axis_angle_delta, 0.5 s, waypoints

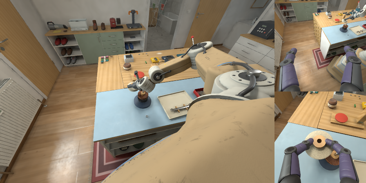R 468 -368 1078, 72 -23 -65, -30 -95 0, 28, tips 0 -25 145, 0 19 146. L 296 491 1346, 55 -66 -51, -73 -67 8, 126, tips 0 75 146, 0 -74 147. Base. Head -42 48. Camera 57 -26 1583, 50 -46 -74, -67 -74 1

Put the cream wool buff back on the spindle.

right position: -4.4 -6.3 -0.2; rotation: -0.03 0.02 -1.00 5.6; gripper: 1.3; thumb: 0.0 2.1 -0.8; index: 0.0 -3.1 -1.5
left position: 0.0 0.0 0.0; rotation: 0.01 1.00 0.04 0.1
base: 0.0 0.0 0.0
